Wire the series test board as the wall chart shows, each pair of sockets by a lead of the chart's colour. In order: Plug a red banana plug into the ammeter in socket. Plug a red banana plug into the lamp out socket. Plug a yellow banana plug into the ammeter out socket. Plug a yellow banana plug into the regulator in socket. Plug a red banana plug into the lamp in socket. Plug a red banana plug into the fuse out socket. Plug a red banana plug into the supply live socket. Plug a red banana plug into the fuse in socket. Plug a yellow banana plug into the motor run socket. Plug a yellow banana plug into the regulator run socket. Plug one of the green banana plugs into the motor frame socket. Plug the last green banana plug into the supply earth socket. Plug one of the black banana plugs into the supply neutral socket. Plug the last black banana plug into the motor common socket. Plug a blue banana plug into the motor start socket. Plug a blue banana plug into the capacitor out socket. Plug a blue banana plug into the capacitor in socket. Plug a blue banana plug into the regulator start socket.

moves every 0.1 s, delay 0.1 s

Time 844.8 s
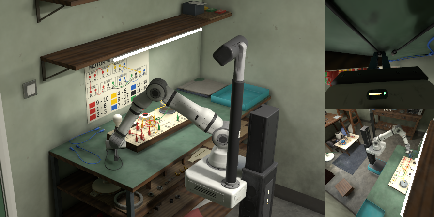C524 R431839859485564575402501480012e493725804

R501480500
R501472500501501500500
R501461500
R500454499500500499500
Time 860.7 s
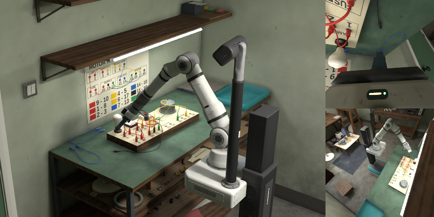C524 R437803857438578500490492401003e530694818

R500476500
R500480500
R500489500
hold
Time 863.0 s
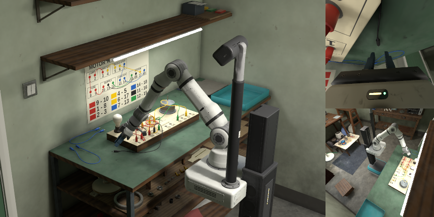C524 R434829851439579495507499400028e517707825

R500505500
hold
hold
hold
hold
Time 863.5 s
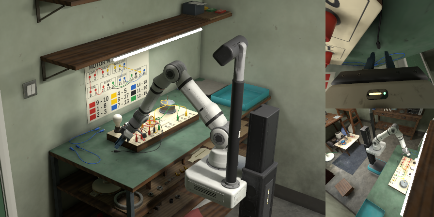C524 R434831851439579495507499400028e515709825

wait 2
R500503501501500500500
R500507501
R501511501
R501513501
R501514501
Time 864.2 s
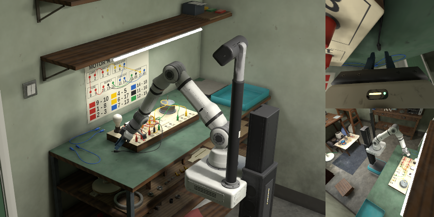C524 R434834852439579496507500400028e514710826

R500512500
R500509500
R500506500
R500503500
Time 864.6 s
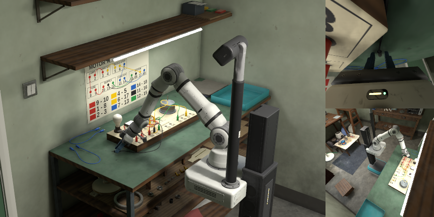C524 R434839852439579496507500400028e512714828

hold
hold
R500501500500500500472
hold
hold
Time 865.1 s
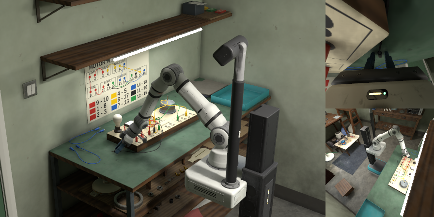C524 R434839852438579496507500400028e511714828

hold
hold
hold
hold
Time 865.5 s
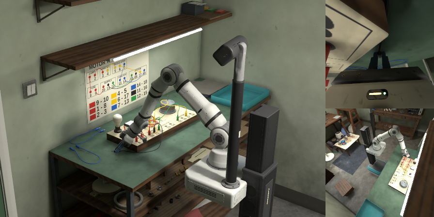C524 R434839852438579496507500400012e511714828

hold
R500496500
R500491500
R499481499499500500500
R500472499
R500462499499500500500
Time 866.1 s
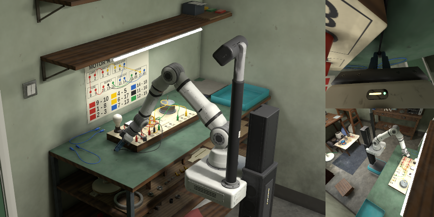C524 R434836852439579496507500400011e513712827

R501455500499500500500
R501452501499501500500
R503452504498503500500
R509456511495509500500
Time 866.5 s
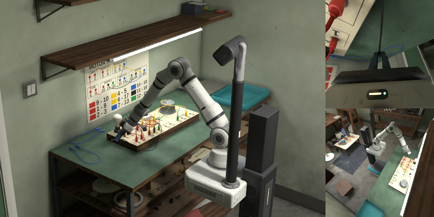C524 R434819852438579495506498400011e521702822

R516461519492517501500
R524467530486526502500
R530472538481534503500
R537478547476540505500
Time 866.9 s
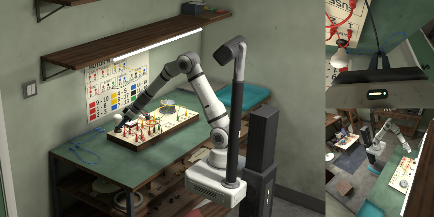C524 R440802859437577500484487402011e532694819

R541481551474544507500
R543482554473546509500
R543482554473546511500
R543482554474545513500
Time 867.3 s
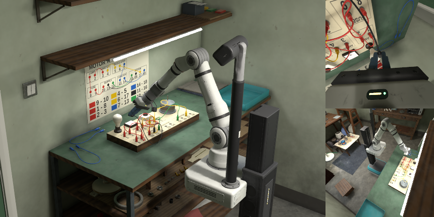C524 R456794880433574512437453439011e543690821

R543482554474544514500
R544482554474544516500
R544481555475543518500
R544481555476542520500
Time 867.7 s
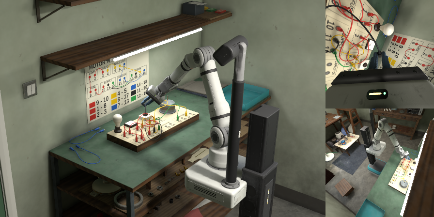C524 R473786902432568528431428507011e552688825

R544482554477540521500
R545486551476539523500
R547492547476539524500
R549502540475538524500
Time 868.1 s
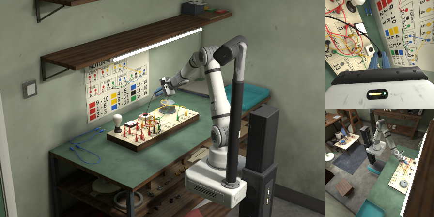C524 R491779925434561544474426563011e559689829

R551512534474537524500
R553522526473536524500
R554531520473535524500
R548536514476532522500
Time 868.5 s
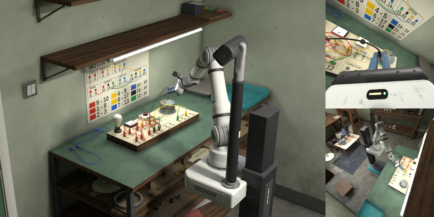C524 R509782939440558555528452583011e564692836

R540539511480526518500
R528540508486519513500
R519540505491512509500
R510540502495506504500
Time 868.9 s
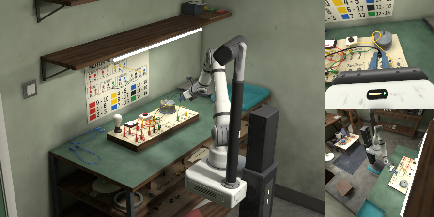C524 R528799945447561559572495569011e569697845

R503538501498502501500
R500533500500501500500
R500527500
R500518500501500499500
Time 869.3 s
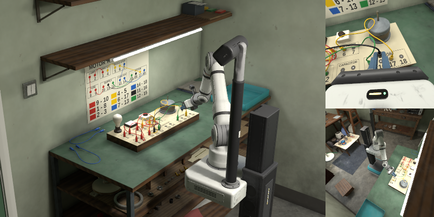C524 R531813946448562559576501565011e568705854

R500511500
R500505499
R500502499
hold
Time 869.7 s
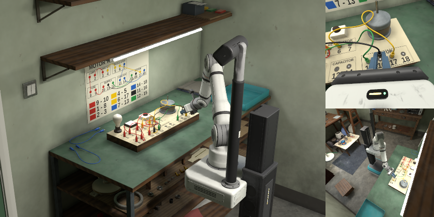C524 R531820946449562560576499565011e568708857

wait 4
R499501500
R499504500
R499506500
R500506500
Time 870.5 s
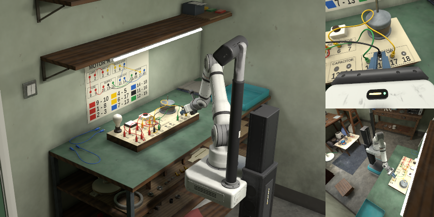C524 R531821946449562560576499565011e568708858

R500505500
R500505500
R500506500
R500506500
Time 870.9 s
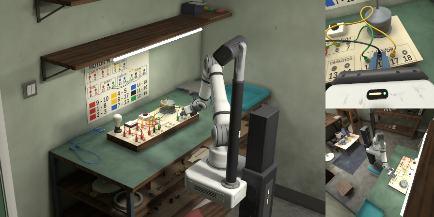C524 R531823946449562560576499565011e567710859

hold
hold
hold
R500509500
R500513500
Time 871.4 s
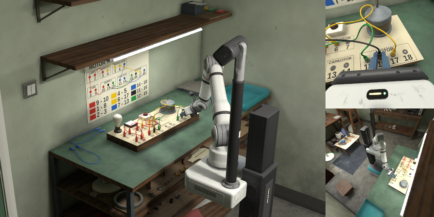C524 R531824945449561560576499565011e567710860

R499514501
R499514501
hold
hold
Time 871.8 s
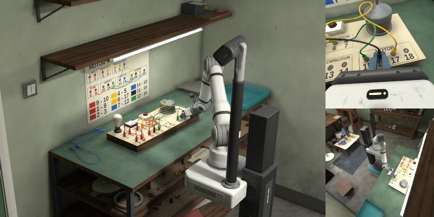C524 R531826946448560561576499565012e567712861

R500506500
R500502500
R500500500
R500499500
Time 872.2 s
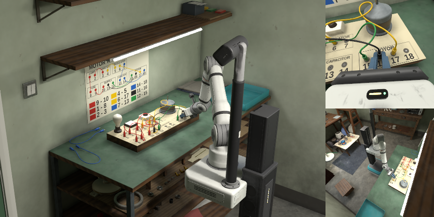C524 R531826946448561560576500565011e567712861

R500498500
hold
hold
R500499500
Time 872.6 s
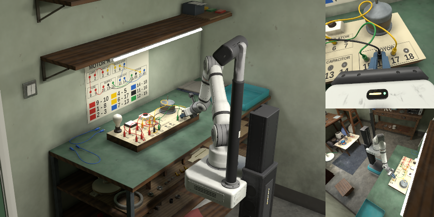C524 R531826946449562560576500565011e567712861

R500500500500500500513
hold
hold
hold
hold
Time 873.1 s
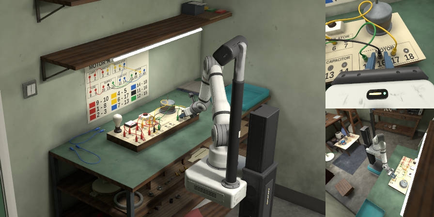C524 R531826946449562560576500565024e567712861

hold
hold
hold
R500500499
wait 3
R503497497
R506493493
R511485487
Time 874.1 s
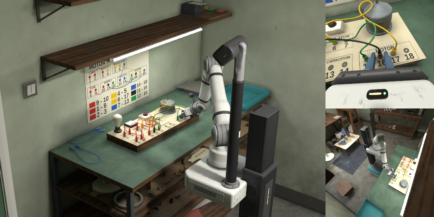C524 R531826945449562560576500565024e567711861

R515479482500500500504
R519471477
R519465475
R512459475501498499500
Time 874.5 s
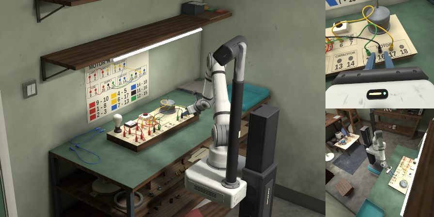C524 R537818938449562560576499565028e571703853

R502457477503495496500
R484457479506489491500
R467461479510484486500
R451467479514479482500
